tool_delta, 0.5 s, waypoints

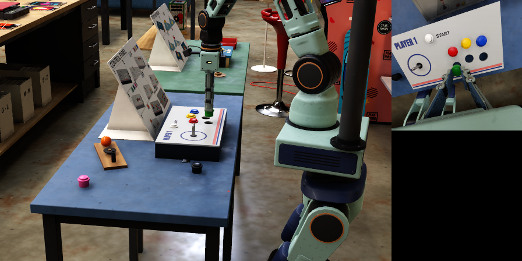R 56 596 1823, 0 100 -2, 12 2 99, 23. Base. Camera 1579, 1 36 93, 100 -2 0

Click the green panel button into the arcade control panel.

R500501514499501499477 B500500500
